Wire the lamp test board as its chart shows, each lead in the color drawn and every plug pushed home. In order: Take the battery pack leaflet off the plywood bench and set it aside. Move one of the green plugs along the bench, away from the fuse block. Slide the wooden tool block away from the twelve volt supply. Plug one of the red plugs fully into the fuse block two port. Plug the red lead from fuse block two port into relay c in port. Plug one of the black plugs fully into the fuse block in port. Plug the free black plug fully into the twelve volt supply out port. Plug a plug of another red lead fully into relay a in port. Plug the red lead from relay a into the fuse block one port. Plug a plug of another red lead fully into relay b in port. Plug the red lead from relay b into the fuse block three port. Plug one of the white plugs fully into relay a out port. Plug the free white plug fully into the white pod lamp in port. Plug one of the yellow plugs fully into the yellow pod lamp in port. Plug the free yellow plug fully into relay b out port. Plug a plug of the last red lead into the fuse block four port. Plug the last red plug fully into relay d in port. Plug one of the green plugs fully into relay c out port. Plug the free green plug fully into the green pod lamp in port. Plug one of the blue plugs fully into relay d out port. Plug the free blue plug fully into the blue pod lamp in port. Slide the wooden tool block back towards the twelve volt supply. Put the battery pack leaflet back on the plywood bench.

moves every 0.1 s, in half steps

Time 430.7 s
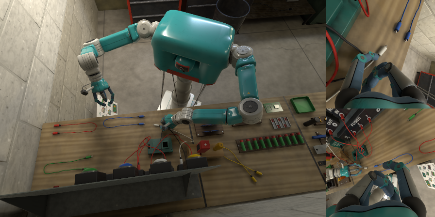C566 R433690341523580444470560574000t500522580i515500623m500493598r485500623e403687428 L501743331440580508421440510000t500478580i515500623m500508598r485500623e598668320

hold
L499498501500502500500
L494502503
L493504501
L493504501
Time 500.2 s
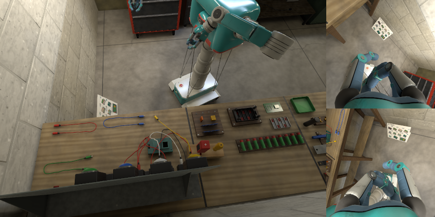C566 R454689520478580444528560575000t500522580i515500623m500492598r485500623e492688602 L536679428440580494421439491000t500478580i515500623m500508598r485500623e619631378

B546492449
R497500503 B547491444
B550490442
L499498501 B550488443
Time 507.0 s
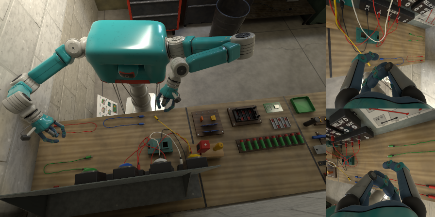C566 R385689297541580456445560558000t500522580i515500623m500493598r485500623e325688366 L502686332466579450455439434000t500478580i515500623m500508598r485500623e587636382

R499500499 L497528497500538500500
R497498500 L497528500500536500500
L497526503500536500500
R497496506 L496526504500536500500
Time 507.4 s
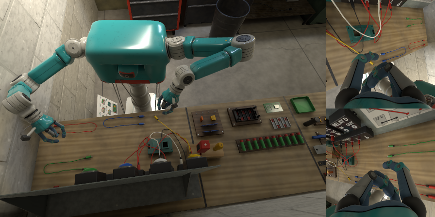C566 R385690297542580456445560558000t500522580i515500623m500493598r485500623e325687367 L501692332454580461439440449000t500478580i515500623m500507598r485500623e590641384

L497526500500536500500
L497528500500538500500
L497528503499538499500e501512490
L497528503499536499500e498508487
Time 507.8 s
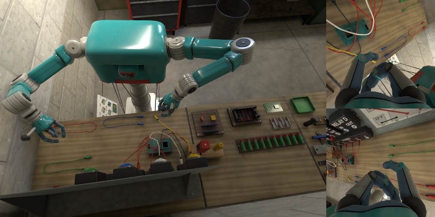C566 R385690297542580456445560558000t500522580i515500623m500493598r485500623e325688367 L500698332446580473429440464000t500478580i515500623m500507598r485500623e591645383

L497530503500536500500
L500532503500536500500
L501532504500536500500
L501534504500538500500
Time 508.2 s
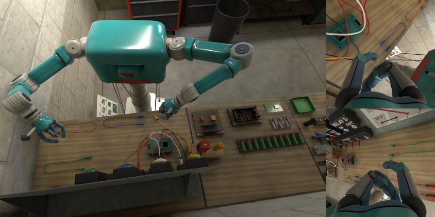C566 R385690297542580456445560558000t500522580i515500623m500492598r485500623e325688367 L500706333440580491421440487000t500478580i515500623m500508598r485500623e590648379

L501536504500538500500
L503536506497536500500
L503538506497536500500
L504538507500536500500
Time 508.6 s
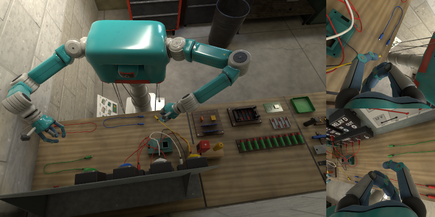C566 R385690297542580456445560558000t500522580i515500623m500493598r485500623e325688367 L501715334440580507421440509000t500478580i515500623m500507598r485500623e589654373

L503538506500536500500
L503538506500536500500
L503540506500536500500
L503540506499536499500
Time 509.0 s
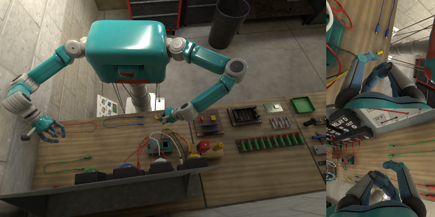C566 R384690297542580456445560558000t500522580i515500623m500493598r485500623e325688367 L501724335444579523426439530000t500478580i515500623m500508598r485500623e587661367

L500546508499536499500e477522466
L497554511500534500500e478526468
L490560516500522500500
R500496503 L486562520
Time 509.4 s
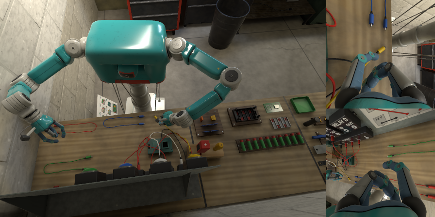C566 R384690296542580456445560558000t500522580i515500623m500493598r485500623e325687367 L500736338449580534434439544000t500478580i515500623m500507598r485500623e582667361

L489548517499502499500
L492528511
L494514506500500500500
L497506503
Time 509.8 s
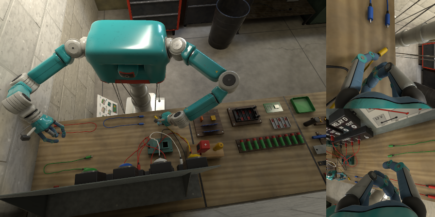C566 R384690297542580456445560558000t500522580i515500623m500493598r485500623e325687367 L499742340450580534434440544000t500478580i515500623m500508598r485500623e581671359

hold
L500498503
hold
hold
